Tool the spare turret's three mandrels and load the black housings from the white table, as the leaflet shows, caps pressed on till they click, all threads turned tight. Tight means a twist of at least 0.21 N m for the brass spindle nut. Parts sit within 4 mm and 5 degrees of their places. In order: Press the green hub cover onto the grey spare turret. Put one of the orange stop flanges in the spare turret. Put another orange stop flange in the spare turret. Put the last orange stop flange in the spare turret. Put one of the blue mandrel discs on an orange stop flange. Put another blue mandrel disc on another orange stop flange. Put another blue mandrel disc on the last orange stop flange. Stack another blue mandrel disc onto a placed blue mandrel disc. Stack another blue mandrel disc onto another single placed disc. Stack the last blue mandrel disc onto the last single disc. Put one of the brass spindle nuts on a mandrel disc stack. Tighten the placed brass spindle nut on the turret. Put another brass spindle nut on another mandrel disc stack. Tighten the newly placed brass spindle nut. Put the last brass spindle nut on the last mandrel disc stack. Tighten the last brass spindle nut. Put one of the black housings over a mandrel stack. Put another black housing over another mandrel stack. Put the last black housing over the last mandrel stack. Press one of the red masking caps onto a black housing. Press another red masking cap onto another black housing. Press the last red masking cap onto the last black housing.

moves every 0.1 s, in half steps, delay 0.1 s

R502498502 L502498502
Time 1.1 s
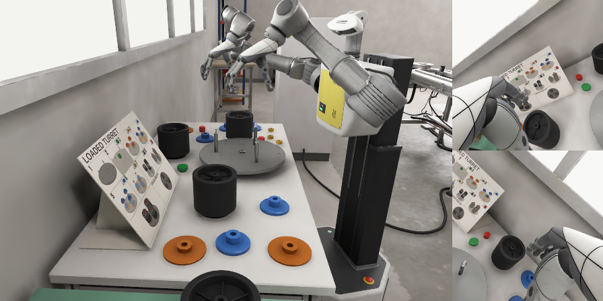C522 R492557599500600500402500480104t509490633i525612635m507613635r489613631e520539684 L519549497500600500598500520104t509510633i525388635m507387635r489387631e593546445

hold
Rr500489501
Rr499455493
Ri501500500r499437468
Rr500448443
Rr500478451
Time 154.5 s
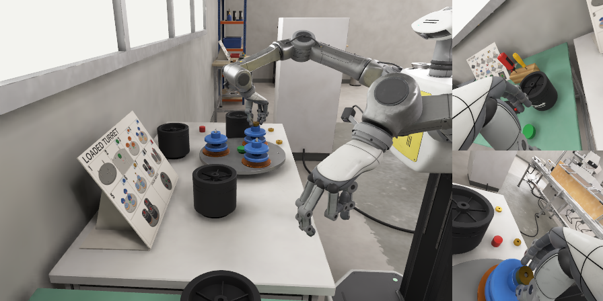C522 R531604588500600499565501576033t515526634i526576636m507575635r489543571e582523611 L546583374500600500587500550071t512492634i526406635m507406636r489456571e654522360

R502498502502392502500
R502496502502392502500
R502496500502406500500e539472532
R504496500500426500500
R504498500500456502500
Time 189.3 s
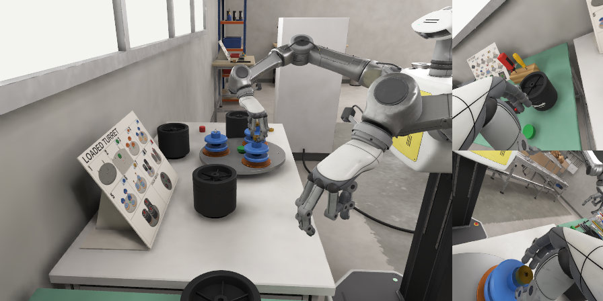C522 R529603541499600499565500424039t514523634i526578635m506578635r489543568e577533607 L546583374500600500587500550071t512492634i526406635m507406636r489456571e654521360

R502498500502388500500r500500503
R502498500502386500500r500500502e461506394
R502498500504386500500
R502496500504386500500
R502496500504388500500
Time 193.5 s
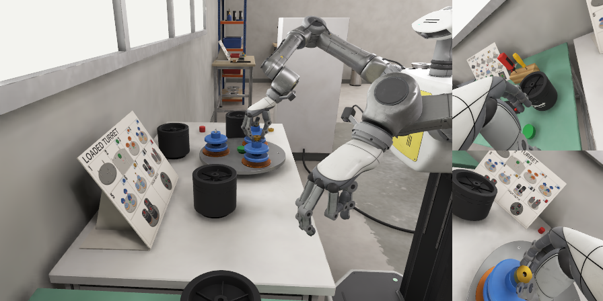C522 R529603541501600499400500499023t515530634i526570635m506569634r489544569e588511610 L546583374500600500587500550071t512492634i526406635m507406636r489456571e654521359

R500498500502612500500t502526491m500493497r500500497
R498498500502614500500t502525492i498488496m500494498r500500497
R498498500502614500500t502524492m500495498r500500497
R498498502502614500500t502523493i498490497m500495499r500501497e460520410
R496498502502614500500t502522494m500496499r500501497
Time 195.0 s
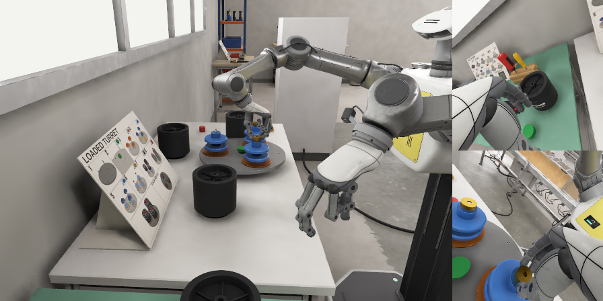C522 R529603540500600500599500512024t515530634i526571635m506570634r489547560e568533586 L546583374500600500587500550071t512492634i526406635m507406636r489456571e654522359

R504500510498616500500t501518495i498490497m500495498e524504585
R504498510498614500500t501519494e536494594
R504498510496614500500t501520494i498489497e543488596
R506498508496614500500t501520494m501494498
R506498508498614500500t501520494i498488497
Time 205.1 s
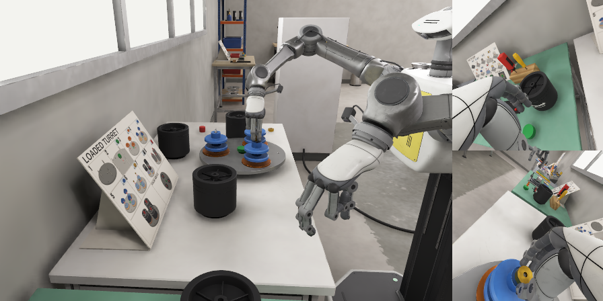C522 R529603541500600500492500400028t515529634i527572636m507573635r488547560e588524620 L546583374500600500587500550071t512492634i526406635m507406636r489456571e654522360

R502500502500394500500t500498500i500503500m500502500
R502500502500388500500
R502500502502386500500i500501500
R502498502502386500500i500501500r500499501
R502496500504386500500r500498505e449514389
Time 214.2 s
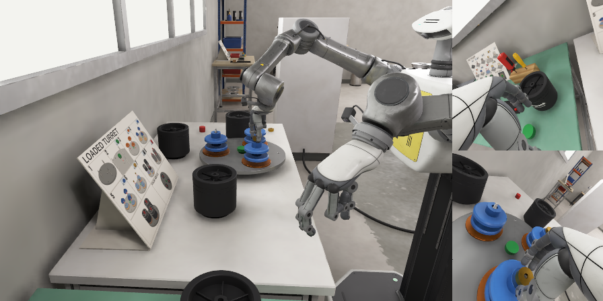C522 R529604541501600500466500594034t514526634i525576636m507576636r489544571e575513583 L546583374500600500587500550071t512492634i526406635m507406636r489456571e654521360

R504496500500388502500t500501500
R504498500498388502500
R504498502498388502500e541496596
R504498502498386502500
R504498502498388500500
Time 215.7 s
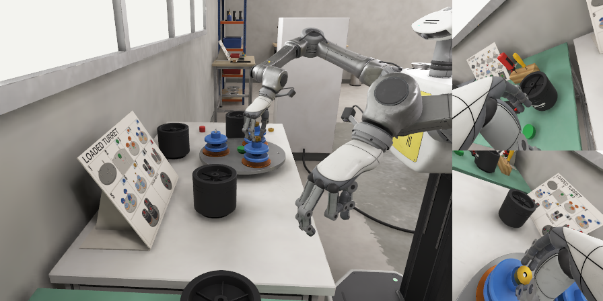C522 R529603540500600500424500435033t515526634i525576636m507576636r489544571e593524625 L546583374500600500587500550071t512492634i526406635m507406636r489456571e654522360

Rt500501500i500498500m500498500
Rt501505500i500495500m500494500
Rt501508500i500495500
Rt501505500i500494500m500494500
Rt500505499i500497499m500497499
Rt502519494i499490497m500490496r500500498
Rt504532487i498484494m499484492r500500497
Rt504538484i497482494m499482492r500500497
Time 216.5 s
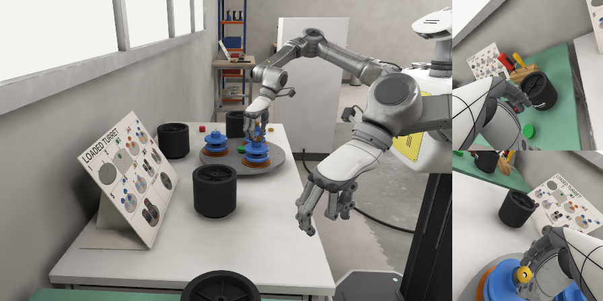C522 R529603541500600500424500435024t515530634i526570635m507570636r489544570e593525626 L546583374500600500587500550071t512492634i526406635m507406636r489456571e654522360

R502498502500504500500t504537484i497481493m499481491r500500497
R502498500500522500500t504537485m499482492r500500497
R502498500500544500500t504537485r500500497
R504498500500564500500t504536485i496482494r500501497e488450455
R502498500500578500500t504536485r500501497e478464449
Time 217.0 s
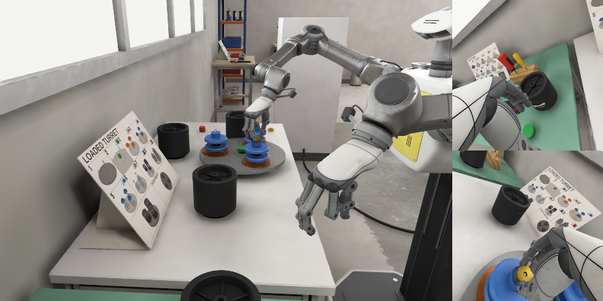C522 R529604541501600500412500452022t515531634i527570635m506569635r489544565e592517620 L546583374500600500587500550071t512492634i526406635m507406636r489456571e654522360

R500498500500590500500t504534485m500483492r500501497
R500498502502600502500t503534486i498482494m501484493
R500498502502604502500t503534486i498483494r500501498
R498498502502608500500t503534486e453486398
R498498500502608498500t503534487r500502499
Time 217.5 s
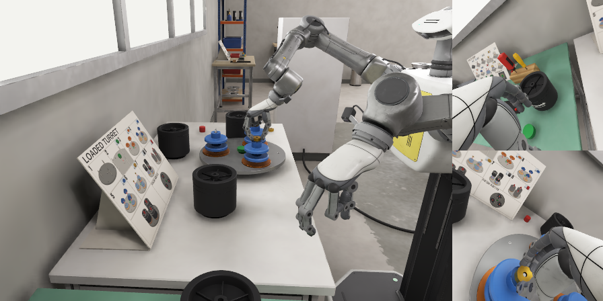C522 R529604541500600498406501534022t515531634i527569635m507569635r489545561e583512601 L546583374500600500587500550071t512492634i526406635m507406636r489456571e654522359

R498498502504608500500t503533487i497485495m499485494
R498498502502608500500t503533487
R498498502502608500500t503533487m499486494e468518416
R498498504502608498500t503533487
R498498504502608500500t503533488i497486496
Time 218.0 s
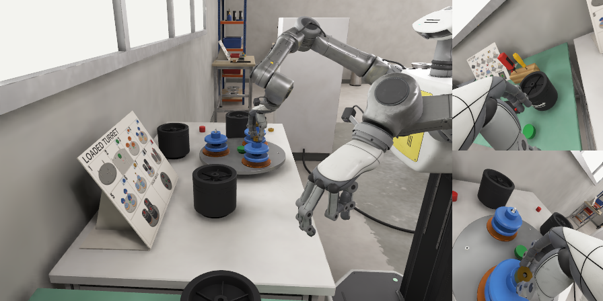C522 R529604540500600499475501597022t515530634i526569635m507569635r489547560e574515581 L546583374500600500587500550071t512492634i526406635m507406636r489456571e654522359

R498498504500608500500t503533488
R500498506500608500500t503532488e477548475
R500500506500608500500t503532488
R500498506500608500500t503531488i497486495m499486494
R500498506498608500500t503530489
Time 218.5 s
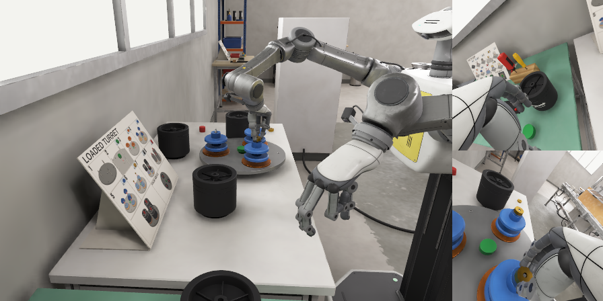C522 R529604540500600500566500575023t515530634i526569636m507569635r489547560e569527577 L546583374500600500587500550071t512492634i526406635m507406636r489456571e654522360

R500500506498608500500t503530489
R502498506498608500500t503531488e496536544
R502498506498608500500t503532488i498485495
R502498506498608500500t503532488i498484495
R502498506498610500500t503532487m500485493
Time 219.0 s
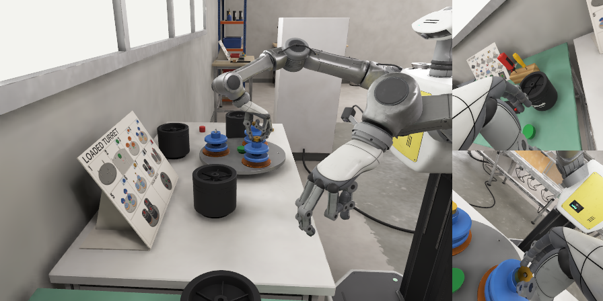C522 R529604540499600501599501489022t515531634i525570635m506569635r489547560e569534590 L546583374500600500587500550071t512492634i526406635m507406636r489456571e654522360

R502498506498608500500t503532487
R504498506496608500500t503532488
R504498506496600500500t503532488
R504498506496582500500t503532488
R504498504498556500500t503532488
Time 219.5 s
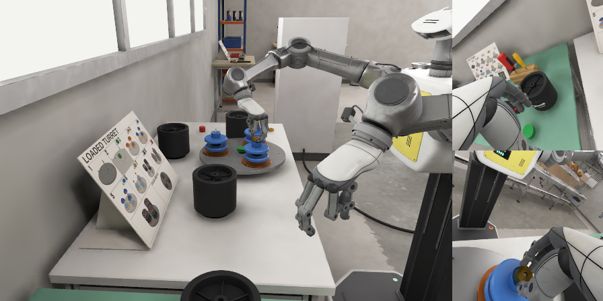C522 R529604540500600501552500414022t515531634i526570636m506569635r489547560e579532611 L546583374500600500587500550071t512492634i526406635m507406636r489456571e654521360

R504498504498528500500t502531488
Rt502532488
Rt502532488
Rt502532488
Rt501518495i498491498m500491497
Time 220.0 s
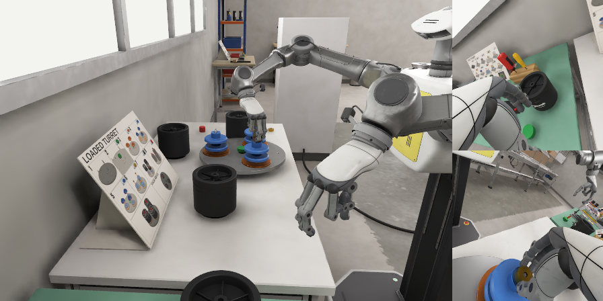C522 R529604540500600500536500407023t515531634i526570636m506569636r489547560e581532614 L546583374500600500587500550071t512492634i526406635m507406636r489456571e654521360

Rt500502500i500499500m500499500
Rt500499500i500501500m500501500
hold
Rt500500499i500501499m500500499
Ri500501500m500500499
Rt499496500i500504500m500503500
Ri499504500m500504500r500498505
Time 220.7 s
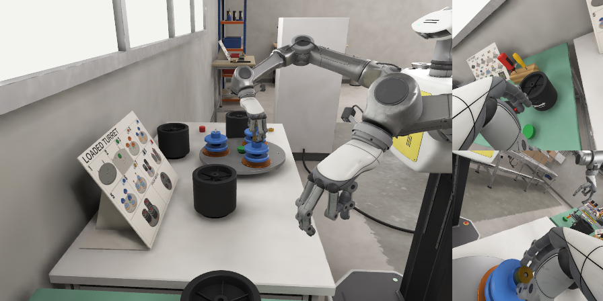C522 R529604541500600500535500406028t515528634i526573636m506572635r489547560e581532614 L546583374500600500587500550071t512492634i526406635m507406636r489456571e654522360

Rt500498500m501504499r500497507
Ri499500500m501501500r500497507
R502498502500490502500i500499500r500499506
R502498502500468502500
R500500502500442500500e465514446
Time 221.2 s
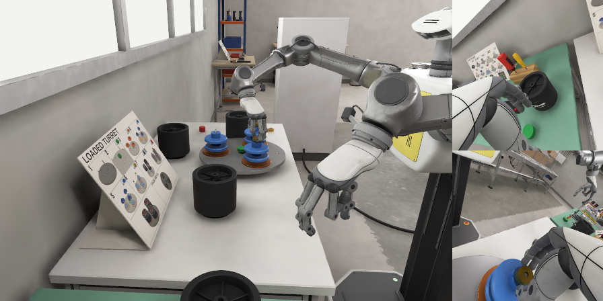C522 R529604541500600500540500408033t515526634i525575636m507576636r489544569e580532613 L546583374500600500587500550071t512492634i526406635m507406636r489456571e654522360

R500500500500416500500r500500501
R502498498500398500500
R502498500502392500500
R502498500502392500500
R504498500504392500500
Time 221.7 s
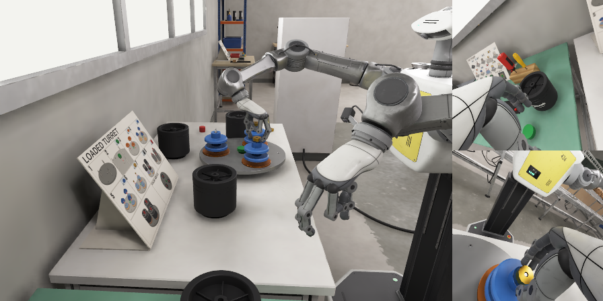C522 R529604541499600498594500467033t515526634i525575636m507576636r489544571e570536593 L546583374500600500587500550071t512492634i526406635m507406636r489456571e654522360

R504498500504392500500e482484413
R502498500504392500500
R502498500502392500500e501458436
R504498502502392502500
R504496502502392502500e514446469
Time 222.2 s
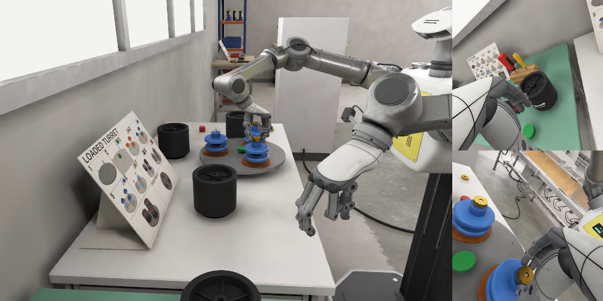C522 R529604541500600499581501559033t515526634i525575636m507576636r489544571e569527577 L546583374500600500587500550071t512492634i526406635m507406636r489456571e654522360

R502496502502392502500
R502496502502392500500
R502498502502392500500
R502498502502392502500
R504496502500392502500
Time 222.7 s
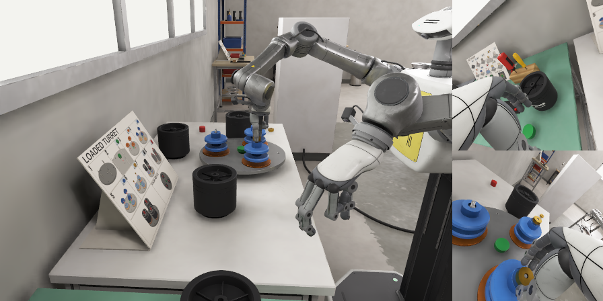C522 R529604541501600499497501600033t515526634i525575636m507576636r489544571e574515580 L546583374500600500587500550071t512492634i526406635m507406636r489456571e654522360

R504496502500402502500
R504496502500420502500
R502498500500446502500
R502498500500474500500
R502498502500492500500
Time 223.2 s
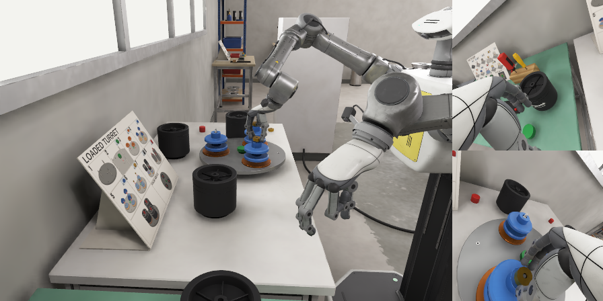C522 R529604541500600500433500574034t514525634i525575636m507576636r489544571e579511590 L546583374500600500587500550071t512492634i526406635m507406636r489456571e654522360

hold
hold
Rt500502501i500496500m500496500
Rt501506501i500494500m500493500
Rt501509500i500494500
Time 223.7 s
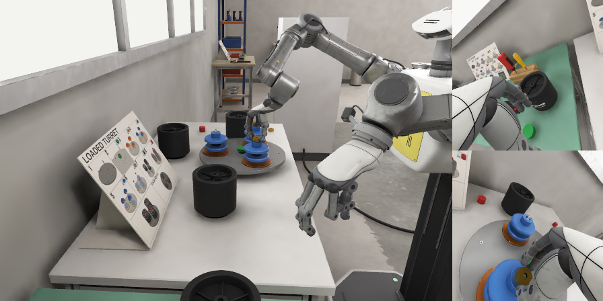C522 R529604541500600500432500574029t515526635i525572636m507572636r489544571e579511590 L546583374500600500587500550071t512492634i526406635m507406636r489456571e654522360

Rt500500499i500494500m500494500
Rt501508498i500497499m500497499
Rt502523493i499490496m499490495r500500498
Rt504537487i498485494m499485492r500500497
Rt505541484i497482494m499483492r500500497
Rt505540484r500500497
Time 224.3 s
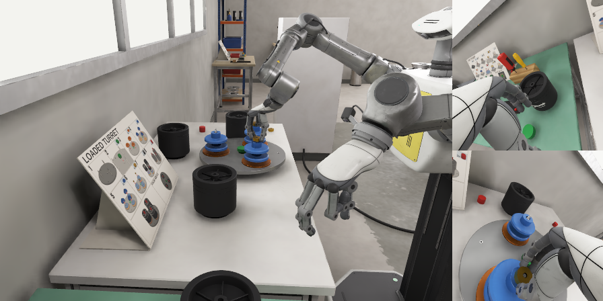C522 R529604541500600500432500574023t515529634i526569635m507568635r489544568e579511590 L546583374500600500587500550071t512492634i526406635m507406636r489456571e654522360

Rt505539484r500500497
Rt504538484i497482493r500500497
Rt504536485m499485493r500501497
R500498502500508500500t504535487i497483494r500501497
R500498502500524500500t503534487i497484494m500486494r500501497
